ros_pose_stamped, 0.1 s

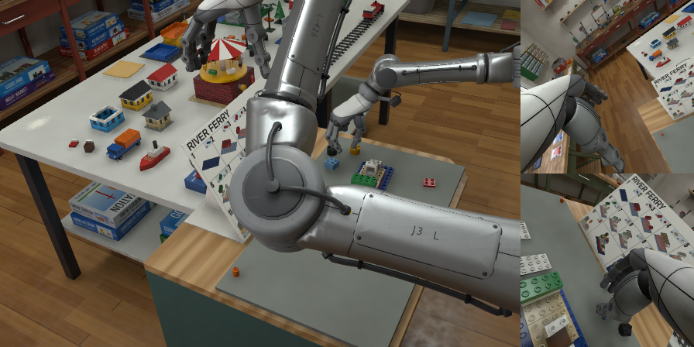R 635 -514 126, -1 0 -100, 84 54 -1, 26, tips 15 30 134, 25 72 135, 7 72 135, -11 44 71. L 675 -5 599, 0 0 -100, -100 0 0, 104, tips 9 10 133, 25 -112 135, 6 -113 135, -11 -113 131. Base. Camera 293 661 957, 37 -71 -60, -90 -42 -6
right_pose: {position: {x: 0.6345, y: -0.5143, z: 0.1261}, orientation: {x: -0.479, y: -0.878, z: 0.001, w: 0.005}}
right_gripper: {position: 0.0262}
right_thumb: {thumb_x: 0.0151, thumb_y: 0.0297, thumb_z: 0.1344}
right_index: {index_x: 0.0254, index_y: 0.0720, index_z: 0.1354}
right_middle: {middle_x: 0.0067, middle_y: 0.0720, middle_z: 0.1352}
right_ring: {ring_x: -0.0107, ring_y: 0.0438, ring_z: 0.0713}
left_pose: {position: {x: 0.6749, y: -0.0046, z: 0.5989}, orientation: {x: -0.707, y: 0.707, z: 0.002, w: 0.000}}
left_gripper: {position: 0.1037}
left_thumb: {thumb_x: 0.0088, thumb_y: 0.0099, thumb_z: 0.1331}
left_index: {index_x: 0.0249, index_y: -0.1125, index_z: 0.1348}
left_middle: {middle_x: 0.0065, middle_y: -0.1125, middle_z: 0.1353}
left_ring: {ring_x: -0.0114, ring_y: -0.1133, ring_z: 0.1313}
base: {forward: 0.0000, left: 0.0000, turn_left: 0.000}

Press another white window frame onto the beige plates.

right_pose: {position: {x: 0.6540, y: -0.5108, z: 0.1238}, orientation: {x: -0.586, y: -0.810, z: 0.001, w: 0.000}}
right_gripper: {position: 0.0264}
right_thumb: {thumb_x: 0.0152, thumb_y: 0.0294, thumb_z: 0.1345}
right_index: {index_x: 0.0254, index_y: 0.0719, index_z: 0.1355}
right_middle: {middle_x: 0.0067, middle_y: 0.0722, middle_z: 0.1359}
right_ring: {ring_x: -0.0107, ring_y: 0.0439, ring_z: 0.0717}
left_pose: {position: {x: 0.6748, y: -0.0048, z: 0.5990}, orientation: {x: -0.707, y: 0.707, z: 0.001, w: 0.000}}
